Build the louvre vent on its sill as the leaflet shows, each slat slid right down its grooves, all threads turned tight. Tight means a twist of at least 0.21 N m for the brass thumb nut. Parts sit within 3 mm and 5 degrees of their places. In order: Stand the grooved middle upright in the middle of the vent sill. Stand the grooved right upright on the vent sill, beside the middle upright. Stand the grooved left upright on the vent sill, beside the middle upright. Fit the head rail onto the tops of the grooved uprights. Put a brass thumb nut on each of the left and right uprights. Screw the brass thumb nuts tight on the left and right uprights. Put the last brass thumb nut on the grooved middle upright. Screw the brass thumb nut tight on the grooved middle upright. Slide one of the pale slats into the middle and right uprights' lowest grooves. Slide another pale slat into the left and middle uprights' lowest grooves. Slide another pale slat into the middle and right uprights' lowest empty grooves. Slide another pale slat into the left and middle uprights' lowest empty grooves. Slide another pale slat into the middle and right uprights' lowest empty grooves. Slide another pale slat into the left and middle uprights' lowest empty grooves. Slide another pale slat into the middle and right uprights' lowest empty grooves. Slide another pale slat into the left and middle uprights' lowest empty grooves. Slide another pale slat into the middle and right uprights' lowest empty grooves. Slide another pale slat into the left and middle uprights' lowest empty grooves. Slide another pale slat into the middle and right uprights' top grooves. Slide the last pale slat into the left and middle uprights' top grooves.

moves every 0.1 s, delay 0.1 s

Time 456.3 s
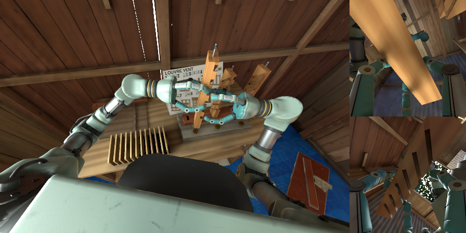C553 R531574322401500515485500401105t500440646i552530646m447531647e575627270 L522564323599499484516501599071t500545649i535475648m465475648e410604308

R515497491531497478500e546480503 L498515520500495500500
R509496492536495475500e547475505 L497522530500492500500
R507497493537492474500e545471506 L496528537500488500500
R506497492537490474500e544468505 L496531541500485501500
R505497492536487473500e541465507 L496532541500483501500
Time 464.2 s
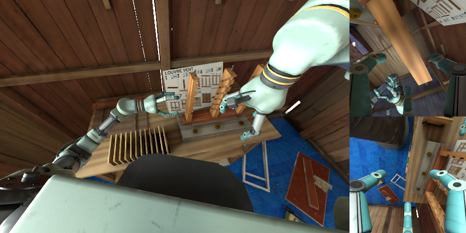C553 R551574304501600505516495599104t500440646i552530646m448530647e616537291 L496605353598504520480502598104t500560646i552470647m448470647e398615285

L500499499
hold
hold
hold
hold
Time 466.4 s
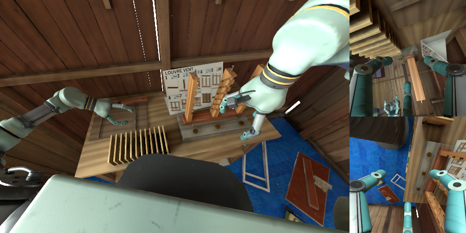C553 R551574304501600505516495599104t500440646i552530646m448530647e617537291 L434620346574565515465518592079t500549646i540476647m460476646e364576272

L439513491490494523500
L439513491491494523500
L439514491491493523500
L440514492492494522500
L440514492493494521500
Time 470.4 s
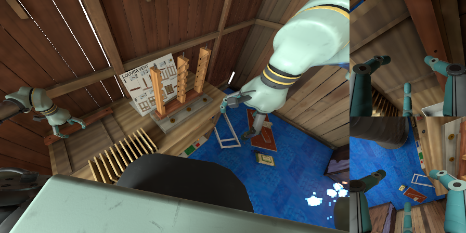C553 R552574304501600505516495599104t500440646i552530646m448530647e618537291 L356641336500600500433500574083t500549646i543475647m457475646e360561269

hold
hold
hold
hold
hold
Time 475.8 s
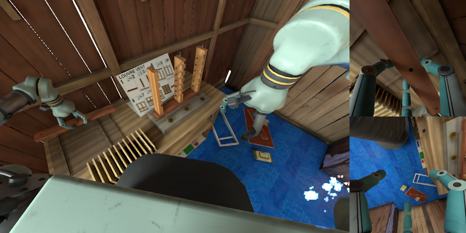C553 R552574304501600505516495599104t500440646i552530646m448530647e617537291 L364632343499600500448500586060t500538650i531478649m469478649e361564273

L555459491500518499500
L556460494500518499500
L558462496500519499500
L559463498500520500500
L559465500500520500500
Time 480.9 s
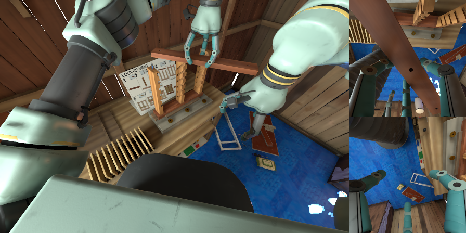C553 R551574304501600505516495599104t500440646i552530646m448530647e615537289 L523554360500600501533500594060t500538650i531478649m469478649e464517327

B516451552
B518447557
B519443561
B521439564
B522436568
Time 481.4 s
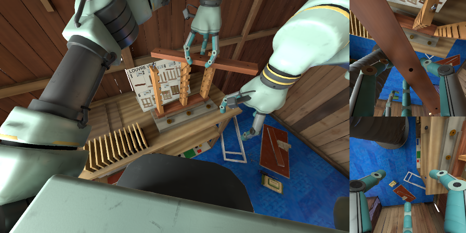C553 R551574304501600505516495599104t500440646i552530646m448530647e615537288 L523554360500600501533499594060t500538650i531478649m469478649e464516327

B523434571
B524433572
B524431573
B524431574
B524432573
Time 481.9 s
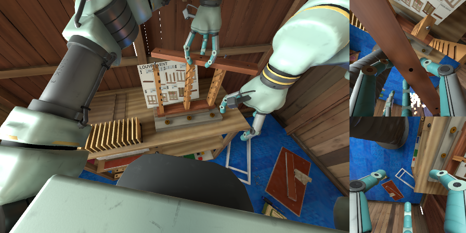C553 R551574304501600505516495599104t500440646i552530646m448530647e614537288 L523554360500600501533500594060t500538650i531478649m469478649e463517327

B524433572
B523435570
B521437567
B520440563
B519444560
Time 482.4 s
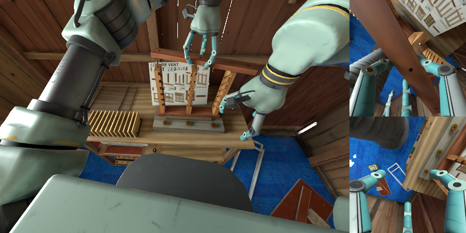C553 R551574304501600505516495599104t500440646i552530646m448530647e613537288 L522554360499600501533500594060t500538650i531478649m469478649e462516327

B518448555
B515453550
B513458544
B511464538
B510470532
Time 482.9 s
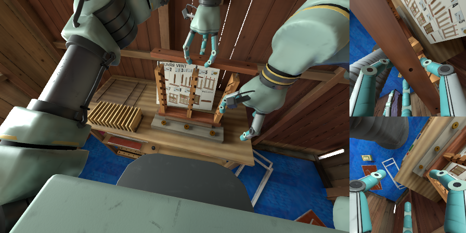C553 R551574304501600505516495599104t500440646i552530646m448530647e615536291 L522554360499600501533500594060t500538650i531478649m469478649e463516326

B507477525
B505484518
B503490510
hold
hold
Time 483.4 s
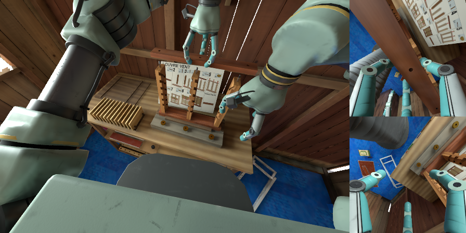C553 R551574303501600505516495599104t500440646i552530646m448530647e614536291 L522554360499600501533500594060t500538650i531478649m469478649e463516326

hold
L497503500
L497509502501499500500
L497513503
L497511503500499499500
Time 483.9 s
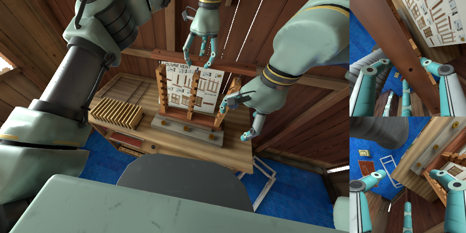C553 R551574304501600505516495599104t500440646i552530646m448530647e616537291 L522556361499600501532499595060t500538650i531478649m469478649e464517327

L497506501
hold
L497499498
hold
hold
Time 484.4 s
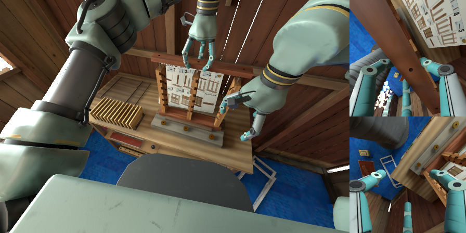C553 R551574303501600505516495599104t500440646i552530646m448530647e616537291 L521559361500600501532499595060t500538650i531478649m469478649e462520328

hold
L499500499501500500500
L499502499
L498504498
L498504498
L498504498
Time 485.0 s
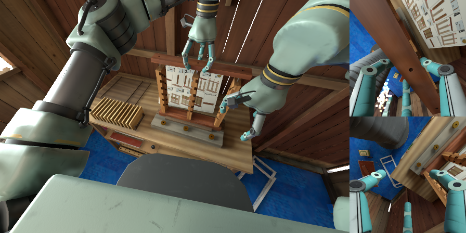C553 R551574304501600505516495599104t500440646i552530646m448530647e616537291 L521560361500600501532499595060t500538650i531478649m469478649e462521328

L499504499
L499505499
L499505498
L498504498
L498504498
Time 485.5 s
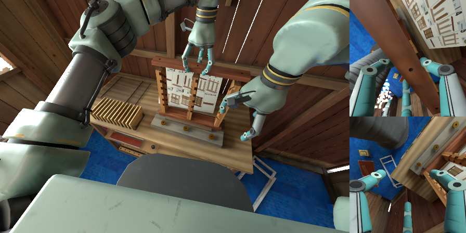C553 R551574304501600505516495599104t500440646i552530646m448530647e616537291 L522563361500600502532498595060t500538650i531478649m469478649e461523329

L498504499
L498504498
L498504498
L499504498
L499505499
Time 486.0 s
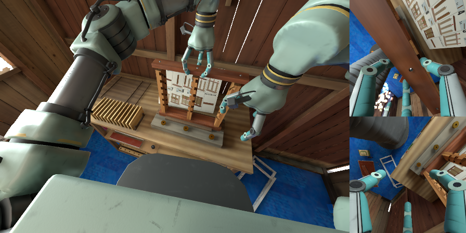C553 R551574304501600505516495599104t500440646i552530646m448530647e616537291 L521566361500600502532498595060t500538650i531478649m469478649e460525330

L499505499
L498504499
L498503498
L498503498
L498498499
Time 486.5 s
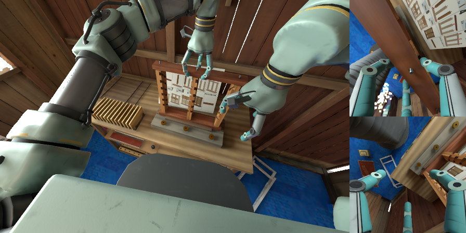C553 R551574304501600505516495599104t500440646i552530646m448530647e616537291 L522568361500600502532498595060t500538650i531478648m469478649e460527330

hold
hold
hold
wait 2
R499508503t500504500i496498500m503498500 Lt500485497i496509499m505507499
R499520508t500512500i489494500m510494500 L499497498t500495499i499503500m501503500
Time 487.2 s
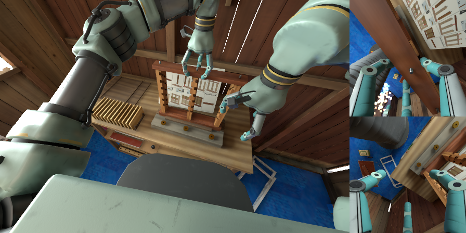C553 R551574304501600505516495599104t500440646i552530646m448530647e616537291 L521568362500600502532499595060t500538650i531478648m469478648e460527330

R499535514i489494500m510494500 L499487498t500501500i501500500m499500500
R499545518499500500500t500508500i489494500m510494500 L498476497500499500500t500502500i502499500m498499500
R499551521t500504500i490494500m510494500 L495464493t500503499i503499499m497499499
R500554521499500500500t500504500i490494500m510494500e500538501 L491463485500497500500t500505498i504498499m495498499
R499554522499499500500t500511500i490494500m511494500e497538502 L481476471500492500500t500510498i510497499m490497499
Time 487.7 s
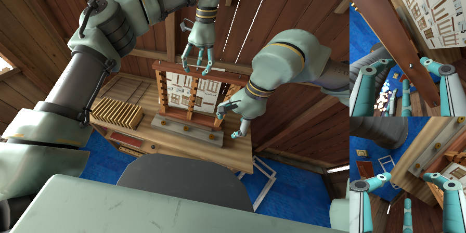C553 R551589310501600503516496599075t500452646i538522646m461522647e616546291 L521561361500600502531499595065t500541650i532476649m467476649e461522329

R499551521499499500500t500512500i496497500m505497500e497537501 L474493460500486500500t500514498i516495499m485494499
R499535515t500511500i496498500m505497500e498525500 L476503466500487500500t500510498i512497499m489497499
R499518507500500500500t500505499i491495498m510495498e500513499 Lt500505499i506499499m494499499
R499503501t500502500i498499500m502499500 L495501494499497500500t500500499m499501499
Rt500507498i492495497m509495497
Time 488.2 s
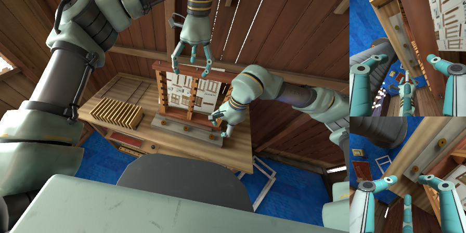C553 R552609318501600502515498599049t500466646i528516646m472516647e616559292 L514557349500600502517498599093t500555647i547472647m453472647e450521329

Rt500501501i503502501m497502501
hold
Rm495503501
Rt500499500
R498498500
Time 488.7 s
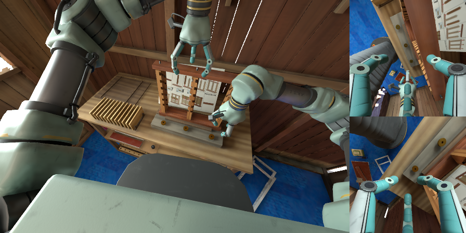C553 R552609318501600502515498599046t500468647i527516646m473516647e616559292 L513556349500600501516499599092t500554646i547473647m454473646e449520330

hold
R498498499
hold
hold
hold
R500519507 L487511484500490499500t500493500i494504500m507504500
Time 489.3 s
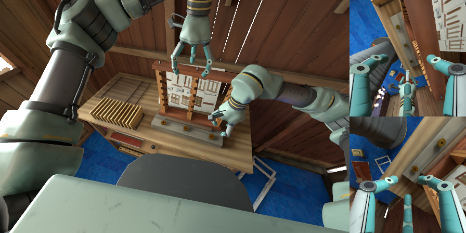C553 R551609318501600502515498599049t500467647i528516647m472516646e615559292 L513557349500600501516499599092t500554646i547473647m454473646e450521330

R501539516499500501500 L475523471499480499500t500488500i490506500m510506500
R501555522 L466540469499471499500t500488500i490506500m510506500e461541510
R500555523 L465548479499469500500t500488500i490506500m510506500
R500553519500500500500 L469556492499468500500t500489500i489506500m510506500
R500548515 L473558501499470500500t500496499i494503499m505503499e472548503
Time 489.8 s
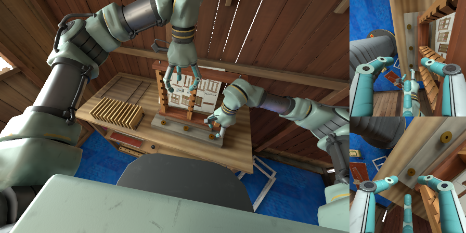C553 R552627326500600500515500599049t500467647i528516647m472516646e614568292 L503571340500600501482499598063t500539647i535480647m466480647e438532332

R500539508 L477560509499472500500t500487496i483510494m517510494e474546500
R500528503e496515498 L478560512499477500500t500498500i497502500m502502500e476545497
R499516499e496514498 L479561514500484500500t500489497i486508495m513508496
R499505499 L479560514t500504502i505497503m495497503
R499500499500500500500 L479560515i505497502
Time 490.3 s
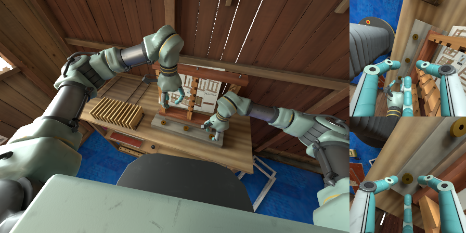C553 R552642329500600500515500599049t500467647i528516647m472516646e611577291 L494595344500600500450501586038t500529645i523487645m477487644e426553332

L479560515
L479560515t500502501
L480560514
L482558512
L486553510
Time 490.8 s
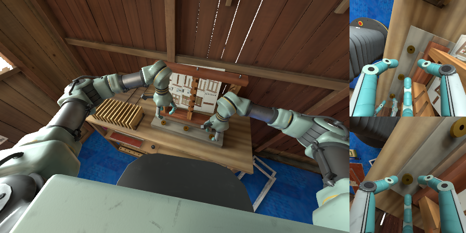C553 R552642329500600500515500599049t500467647i528516647m472516646e611578291 L484623351500600500448500585048t500533647i527484646m473484647e418571328

L491544505
L495532502
L499518499
hold
hold
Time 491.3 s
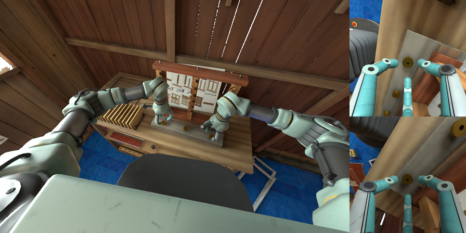C553 R552642329500600500515500599049t500467647i528516647m472516646e611578291 L481642353500600500448500586048t500533647i528484647m472484647e417581324

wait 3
R500499499 L500498500
R501499499 L500497500
hold
hold
R500499499
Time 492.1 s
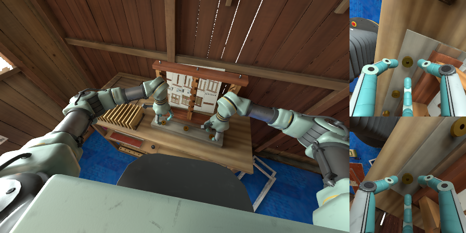C553 R552642329500600500515500599049t500467647i528516647m472516646e611578291 L481642354500600500448500586048t500533647i528484647m472484647e417581324

L500499499
hold
R500503499 L500503499
R500509499 L500510498
R500515499 L500516498499499500500
R499517499 L500518499
R499516499 L500517499
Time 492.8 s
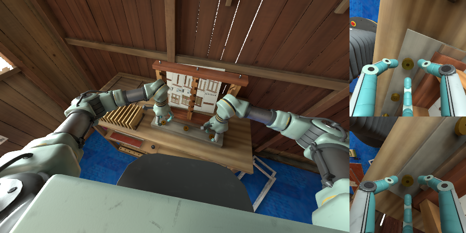C553 R552646329500600500515500599049t500467647i528516647m472516646e611580290 L481646354500600500448500585048t500533647i528484647m472484647e417583323

R500514498 L500515499
R500510499 L500511498
hold
R500501499
hold
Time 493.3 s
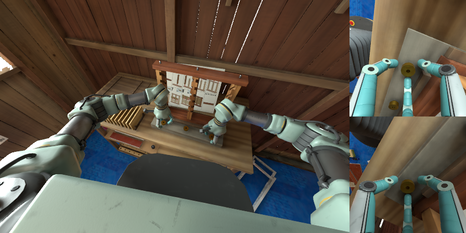C553 R552651329500600500515500599049t500467647i528516647m472516646e610583289 L481651353500600499447501585048t500532647i528484647m473484647e418587322

hold
Rt500505500i496497500m504498500 Lt500495500i496502500m504503500
hold
Rt500505500i496497500m504498500 Lt500495500i496502500m504503500
Rt500505500i496498500m504497500 Lt500495500i496503500m505502500
Rt500505500i496498500m504497500 Lt500495500i496503500m505502500
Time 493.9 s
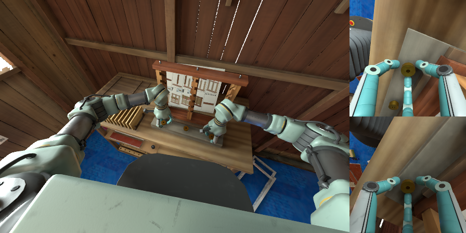C553 R552651329500600500515500599039t500473647i524513647m476514646e610583289 L481651353500600499447501585039t500528647i524486647m476487647e418587322

Rt500505500i496498500m504497500 Lt500495500i496503500m505502500
Rt500505500i496498500m504498500 Lt500495500i496502500m504503500
Rt500505500i496498500m504498500 Lt500494500i496502500m504503500
Rt500501500i496497500m504498500 Lt500499500i495502500m501501500
Rt500503498i496498498m503498498 Lt500496498i496502498m505503498
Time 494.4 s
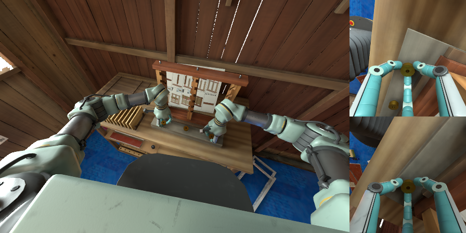C553 R552651329500600500515500599028t500479647i519511647m480511647e610583289 L481651354500600500447500585028t500522647i519489647m481489647e418587322

Rt500507496i491494495m509495495 Lt500492496i490506495m510506495
Rt500512494i486492492m514492492 Lt500487494i486509492m516509492
Rt500512495i485491492m514492493 Li485509492m516509491
Lm515508492
hold
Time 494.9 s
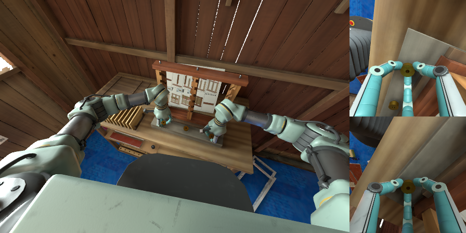C553 R552651329500600500515500599025t500480646i518510646m482510646e610583289 L481652353500600499447501585025t500521646i518490646m483490646e418587322

hold
R500487499 L499487499
R500474499 L499474498501499500500
R500457497500501499500 L496457495501494500500
R499447494500503499500 L493448488500488500500
R499439493500506500500 L489441484500479500500
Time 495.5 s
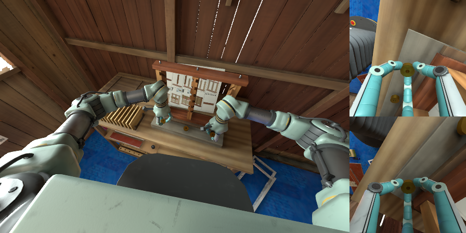C553 R553644329500600500515500599025t500480646i518511646m482510646e611579290 L481645353500600500446500584025t500521646i518490646m483490646e417583323

R499437492500508500500 L487440481500473500500
R500436491500509500500 L486439480500467500500
R499436491499510500500 L487439480499464500500
R499435491499511500500e501466505 L487439480499461500500e490467503
R499436491499511500500 L488438482499459501500e492461504
